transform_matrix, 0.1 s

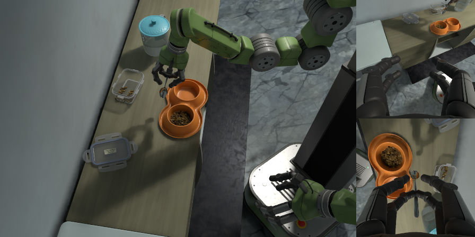R 517 -423 154, 19 -13 -97, 67 -71 22, 22, tips 18 -19 146, 18 19 147, -18 6 143, -18 -7 142. L 560 102 227, 25 -68 -69, -94 -34 -1, 64, tips 18 40 147, 18 -40 147, -18 -40 146, -18 40 146. Camera 969 273 1128, -33 -46 -82, -81 59 0
right matrix: 0.719 0.670 0.186 0.517 0.694 -0.708 -0.130 -0.423 0.044 0.222 -0.974 0.154; gripper: 0.022; thumb: 0.018 -0.019 0.146; index: 0.018 0.019 0.147; middle: -0.018 0.006 0.143; ring: -0.018 -0.007 0.142
left matrix: 0.227 -0.940 0.253 0.560 -0.648 -0.340 -0.682 0.102 0.727 -0.009 -0.687 0.227; gripper: 0.064; thumb: 0.018 0.040 0.147; index: 0.018 -0.040 0.147; middle: -0.018 -0.040 0.146; ring: -0.018 0.040 0.146

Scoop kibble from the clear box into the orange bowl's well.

right matrix: 0.752 0.626 0.207 0.519 0.651 -0.754 -0.087 -0.456 0.102 0.200 -0.974 0.154; thumb: 0.018 -0.019 0.147; middle: -0.018 -0.012 0.132; ring: -0.018 0.012 0.131
left matrix: 0.227 -0.941 0.253 0.560 -0.648 -0.340 -0.681 0.101 0.727 -0.009 -0.687 0.227; gripper: 0.065; middle: -0.018 -0.041 0.146; ring: -0.018 0.041 0.146
